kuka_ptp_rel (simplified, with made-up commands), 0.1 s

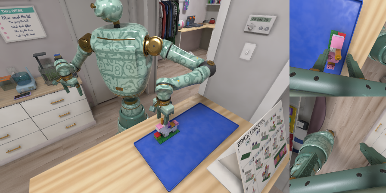R joints -8 48 5 145 161 165 145, 242 -335 148, -3 0 -100, 0 -100 0, 110. L joints 23 74 -30 128 106 -110 43, 326 343 155, 0 1 -100, -60 -80 -1, 46. Torso joints 374. Base. Camera 826 426 686, -76 -27 -60, -32 95 -3

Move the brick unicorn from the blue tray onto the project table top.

R: PTP_REL {A1 0.10, A2 0.03, A3 -0.14, A4 0.00, A5 -0.04, A6 0.04, A7 0.06}
L: PTP_REL {A1 -0.36, A2 0.37, A3 0.21, A4 0.03, A5 -0.10, A6 0.49, A7 -0.38}
